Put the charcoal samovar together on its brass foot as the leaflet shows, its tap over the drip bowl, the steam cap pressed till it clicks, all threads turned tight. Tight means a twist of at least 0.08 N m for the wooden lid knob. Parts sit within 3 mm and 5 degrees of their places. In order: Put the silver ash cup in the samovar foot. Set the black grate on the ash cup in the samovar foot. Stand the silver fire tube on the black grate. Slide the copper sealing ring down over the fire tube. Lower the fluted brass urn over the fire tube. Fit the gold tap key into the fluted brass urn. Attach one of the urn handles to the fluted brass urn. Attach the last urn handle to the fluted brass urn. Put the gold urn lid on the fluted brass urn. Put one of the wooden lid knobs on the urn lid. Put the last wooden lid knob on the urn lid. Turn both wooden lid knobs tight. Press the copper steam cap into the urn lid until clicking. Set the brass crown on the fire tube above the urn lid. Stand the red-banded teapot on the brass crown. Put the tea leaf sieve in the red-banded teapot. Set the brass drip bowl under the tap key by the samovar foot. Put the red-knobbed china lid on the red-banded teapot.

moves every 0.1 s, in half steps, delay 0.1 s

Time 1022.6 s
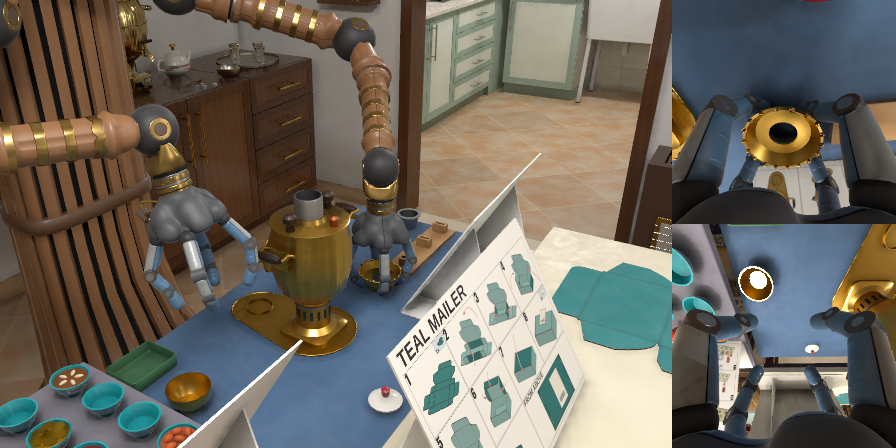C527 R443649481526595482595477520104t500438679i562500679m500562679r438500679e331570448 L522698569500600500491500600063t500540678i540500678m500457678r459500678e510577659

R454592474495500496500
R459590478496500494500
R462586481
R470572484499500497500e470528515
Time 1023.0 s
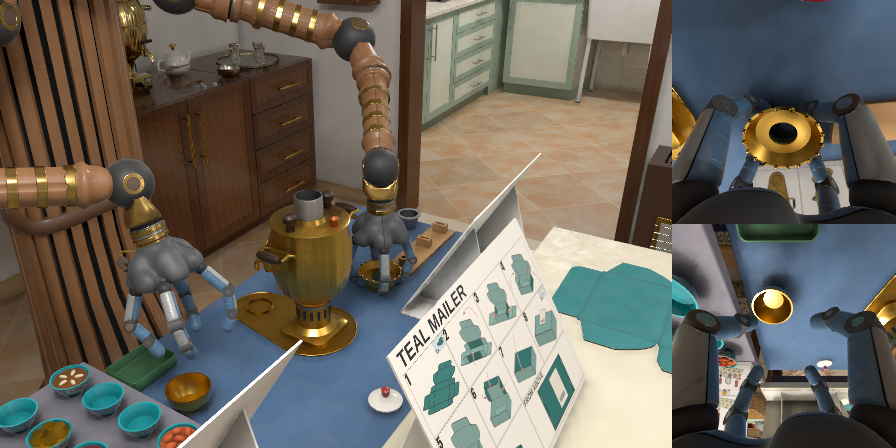C527 R433669475530593480594475521104t500438679i562500679m500562679r438500679e318580452 L522698569500600500491500600063t500540678i540500678m500457678r458500678e510577659

R478550489499500497500e482516509
R487528496e492506504
R496512501
R499502502
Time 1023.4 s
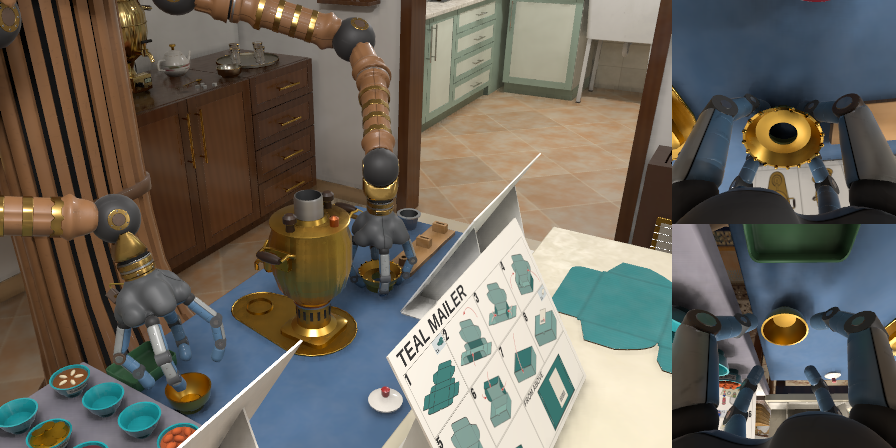C527 R429681472531593479594473522104t500438679i562500679m500562679r438500679e312585455 L522698569500600500491500600063t500540678i540500678m500457678r458500678e510577659

R499500502
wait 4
R501500503
hold
hold
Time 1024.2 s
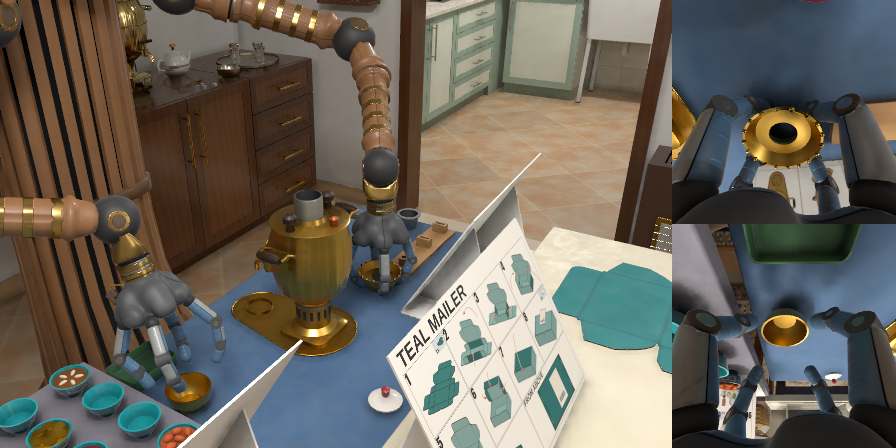C527 R429681472531593479594473522104t500438679i562500679m500562679r438500679e313585455 L522698569500600500491500600063t500540678i540500678m500457678r458500678e510577659

hold
L499478502m499508498r505498498
L499452502e510466508
L503428505e512454514
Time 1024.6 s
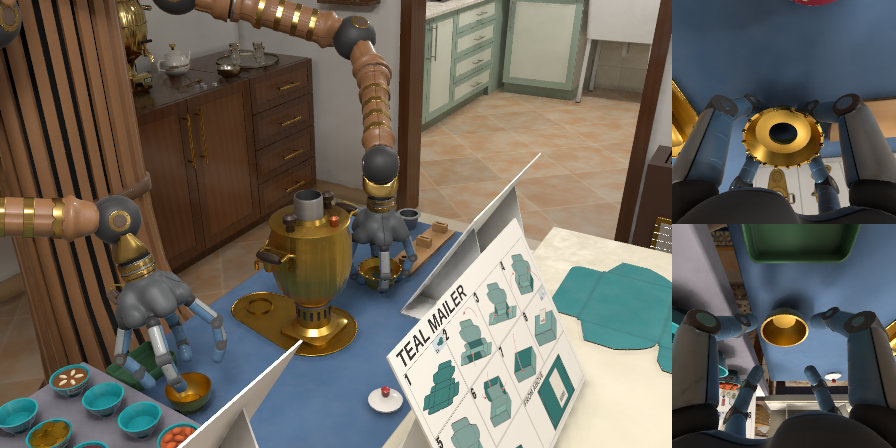C527 R429681472531593479594473522104t500438679i562500679m500562679r438500679e313585455 L522695569500600500490500600063t500540678i540500678m500457678r458500678e511576660

L503414509500498500500e512446521
L503402509e512440523
L502398507e510438520
L499396504499498502500e508436520
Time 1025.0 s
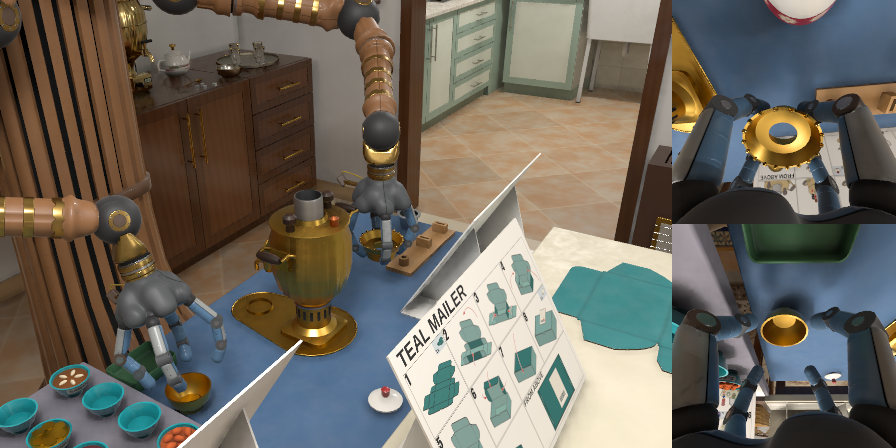C527 R429681472531593479594473522104t500438679i562500679m500562679r438500679e313585455 L523675570501600500490500599063t500539678i540500678m500457678r458500678e513565665

R499500502 L494396500e506440513
L487398494500498500500e505440504
L482398490500498500500e504440501
L476400482499498502500e503446490
